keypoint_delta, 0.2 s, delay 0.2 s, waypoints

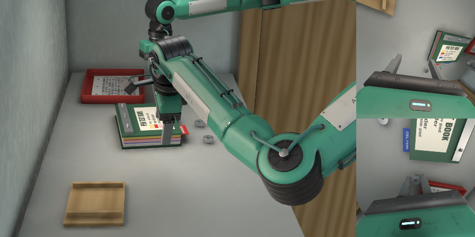R -40 575 1642, -1 100 0, -90 -1 -43, 26. L -20 547 1247, -7 93 37, -18 -38 91, 75. Base. Camera 668, 1 39 92, 100 -3 0

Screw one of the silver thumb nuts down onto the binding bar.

R463499464485501512517501489 L499501498501497503502499504 B500500500
